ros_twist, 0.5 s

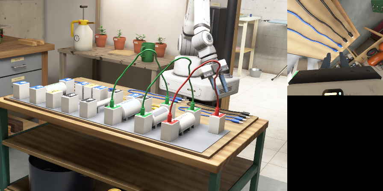R 404 419 981, -2 51 -86, -81 49 31, 28. Base. Camera 1876 1263 1424, -73 -63 -28, -66 75 6

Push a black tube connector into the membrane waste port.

twist: {linear: {x: -0.062, y: 0.070, z: -0.028}, angular: {x: -0.08, y: -0.29, z: 0.64}}
gripper: {position: 0.028}
cmd_vel: {linear: {x: 0.000, y: 0.000}, angular: {z: 0.000}}
